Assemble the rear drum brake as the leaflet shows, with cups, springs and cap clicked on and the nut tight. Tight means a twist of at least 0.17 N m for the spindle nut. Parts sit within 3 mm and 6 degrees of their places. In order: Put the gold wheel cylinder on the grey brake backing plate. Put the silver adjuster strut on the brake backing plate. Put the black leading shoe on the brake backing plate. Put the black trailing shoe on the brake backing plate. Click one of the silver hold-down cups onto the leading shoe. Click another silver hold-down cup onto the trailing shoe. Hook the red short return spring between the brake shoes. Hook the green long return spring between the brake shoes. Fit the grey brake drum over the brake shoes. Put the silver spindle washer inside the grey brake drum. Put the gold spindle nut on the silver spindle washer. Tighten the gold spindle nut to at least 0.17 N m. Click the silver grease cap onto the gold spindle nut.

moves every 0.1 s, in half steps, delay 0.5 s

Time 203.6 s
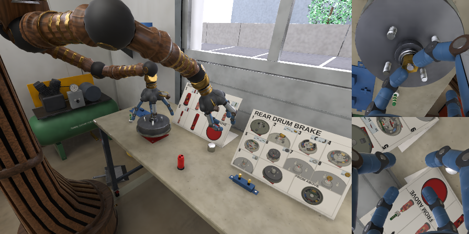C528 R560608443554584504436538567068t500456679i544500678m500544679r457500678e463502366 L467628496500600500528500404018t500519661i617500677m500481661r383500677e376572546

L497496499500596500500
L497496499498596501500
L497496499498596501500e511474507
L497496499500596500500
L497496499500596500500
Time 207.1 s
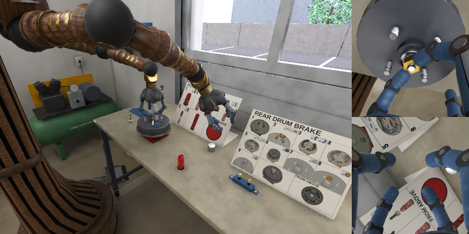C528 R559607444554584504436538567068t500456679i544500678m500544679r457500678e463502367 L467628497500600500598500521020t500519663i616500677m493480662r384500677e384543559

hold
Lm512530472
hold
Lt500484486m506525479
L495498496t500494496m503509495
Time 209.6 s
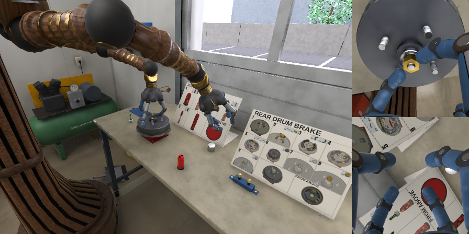C528 R558608446553585504435538566063t500459679i542500678m500542679r458500678e465501369 L467626496500600500596500473030t500525663i645500658m500475663r354500658e385540560

R493564511487476533500t500508497i488500496m500488495r512500496 L446476558498488462500e419492598
R495562508489478539500t500499501i501500501m500503501r499500501 L447478560497486464500e424462591
R498560508491480543500t500496502 L447482563498486466500e424468579
R495558508495486534500r492500503 L440486571498484473500e410496576
R496550505497492518500 L431484584495480484500
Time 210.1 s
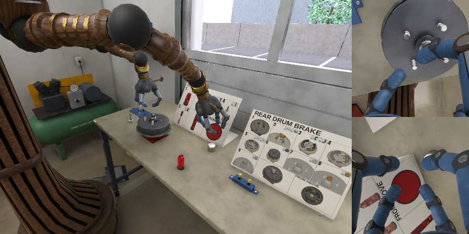C528 R553626457535594505413530540052t500464678i537500677m500535678r464500677e473507384 L459615508520598501596481480030t500525663i646500658m500475663r354500658e371537585

R497532502 L425484592496478493500
L426484594497476499500
L428488593499474503500
L429492595499474503500
L430496596499476505500
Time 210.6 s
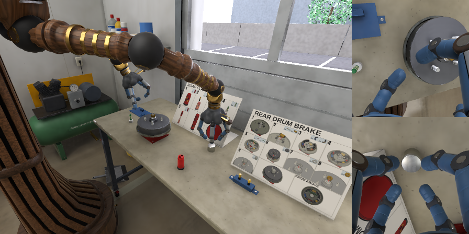C528 R551644459501600501403501522055t500463679i537500678m500537679r463500678e478525400 L446610526549587504587452494030t500525663i646500657m500475663r354500658e346532608

L430498596499476510500
L430498596500474512500
L430498596503476512500
L429502595502478511500
L429504592501482506500
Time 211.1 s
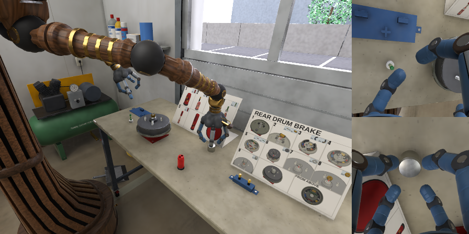C528 R551647459500600500402500522056t500462679i537500678m500538679r463500678e478527401 L426606553548587513585450516030t500525663i646500657m500475663r354500658e320531621

L438506580501486502500
L455504560502492499500
R497498499 L474504534502496499500
L488502512
hold
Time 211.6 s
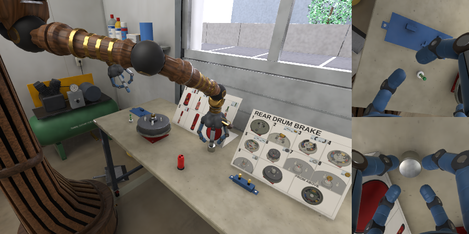C528 R551647459500600500402500522056t500462679i537500678m500538679r463500678e478527401 L407607579537590522584457534030t500525663i646500657m500475663r354500658e296526626

R497498499
hold
hold
L496498500
R497494499
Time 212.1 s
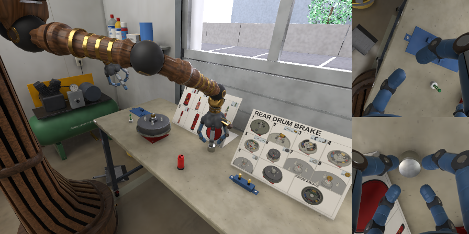C528 R551647459500600500402500522056t500462679i537500678m500538679r463500678e478527401 L399608590536590525582457538030t500525663i646500657m500475663r354500658e286525627

hold
hold
R496500500
R497508499
R499518498
